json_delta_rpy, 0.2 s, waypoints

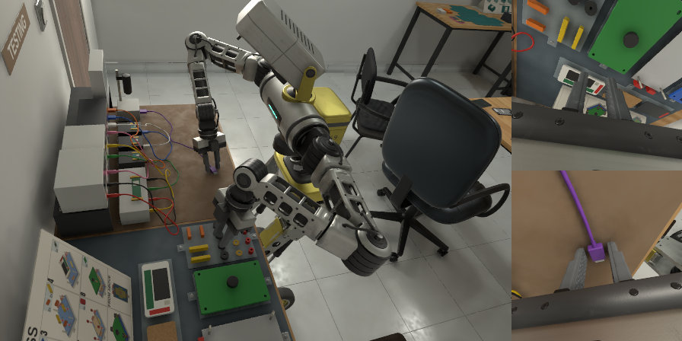R 262 -90 16, -10 37 -92, -97 -25 0, 31. L 345 326 180, 25 6 -97, -25 97 0, 26. Base. Camera 523 797 902, -32 -65 -69, -94 30 15

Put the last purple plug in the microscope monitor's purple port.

{"right": {"position": {"x": 0.3, "y": -0.1, "z": 1.0}, "rotation": {"roll": -0.7, "pitch": -0.3, "yaw": -0.5}, "grip": 0.00}, "left": {"position": {"x": -0.7, "y": -0.2, "z": -0.4}, "rotation": {"roll": -0.1, "pitch": -0.2, "yaw": -0.2}}, "base": {"forward": -0.1, "left": 0.0, "turn_left": 0.0}}
